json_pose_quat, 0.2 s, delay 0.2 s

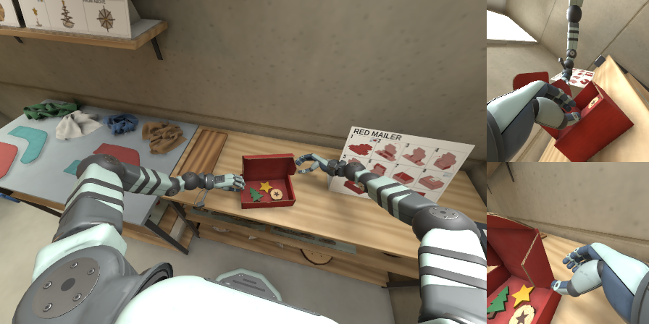R 610 -102 905, -26 78 -57, 95 32 0, 36, tips 12 15 105, 18 64 106, 3 64 105, -10 64 102. L 463 120 870, 21 -61 -76, -27 71 -65, 11, tips 13 -27 104, 17 -51 106, 3 -52 105, -11 -52 102. Base. Head 14 53. Camera 127 19 1523, 58 15 -80, 25 -97 0
{"right": {"position": [0.610, -0.102, 0.905], "rotation": [0.378, -0.518, -0.718, -0.271], "gripper": 0.036, "thumb": [0.012, 0.015, 0.105], "index": [0.018, 0.064, 0.106], "middle": [0.003, 0.064, 0.105], "ring": [-0.010, 0.064, 0.102]}, "left": {"position": [0.463, 0.120, 0.870], "rotation": [0.054, -0.164, 0.924, -0.342], "gripper": 0.011, "thumb": [0.013, -0.027, 0.104], "index": [0.017, -0.051, 0.106], "middle": [0.003, -0.052, 0.105], "ring": [-0.011, -0.052, 0.102]}, "base": [0.000, 0.000, 0.000], "head": [0.252, 0.925]}

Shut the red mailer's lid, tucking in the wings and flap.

{"right": {"position": [0.619, -0.096, 0.903], "rotation": [0.376, -0.520, -0.718, -0.271], "thumb": [0.013, 0.015, 0.105]}, "left": {"position": [0.463, 0.123, 0.869], "rotation": [0.058, -0.154, 0.919, -0.358], "gripper": 0.012, "thumb": [0.012, -0.027, 0.105], "index": [0.017, -0.052, 0.106], "ring": [-0.011, -0.053, 0.102]}, "head": [0.253, 0.927]}
